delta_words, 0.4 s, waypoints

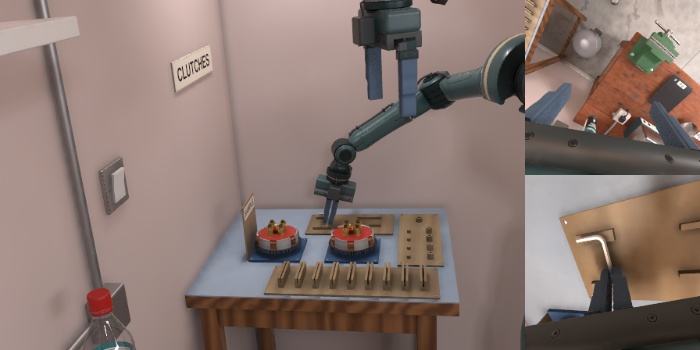R 124 703 1678, -25 97 5, 95 26 -20, 4. L 158 187 851, 0 100 0, 18 0 -98, 110. Base. Camera 724, -3 31 95, 100 9 0

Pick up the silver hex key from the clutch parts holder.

R right 23 up 28 near 27 tipaway 13 ccw 27 tipleft 4 close 4 L right 0
